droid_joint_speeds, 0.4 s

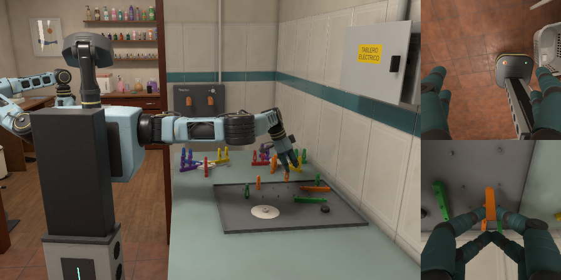R joints 75 118 -81 100 -105 76 159, 261 -698 107, 5 -39 -92, 99 13 0, 5, tips 19 -11 130, 19 11 131, -19 6 128, -19 -4 128. L joints 138 65 -118 113 113 -98 134, 407 283 225, 0 0 -100, 0 -100 0, 112, tips 19 66 131, 19 -66 131, -19 -66 131, -19 66 131. Torso joints 703. Base. Camera -996 -483 582, 96 8 -28, 8 -100 -1

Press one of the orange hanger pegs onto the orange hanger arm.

[-0.06, -0.45, 0.06, -1.23, 0.11, -0.12, -0.58, 1.00, 0.000, 0.000, 0.000, 0.000, 0.000, 0.000, 0.000, 0.000, 0.000, 0.000, 0.000, 0.000, 0.00, 0.00, 0.00, 0.00, 0.00, 0.00, 0.00, 0.00, 0.000, 0.000, 0.000, 0.000, 0.000, 0.000, 0.000, 0.000, 0.000, 0.000, 0.000, 0.000, 0.000, 0.000, 0.000, 0.000]
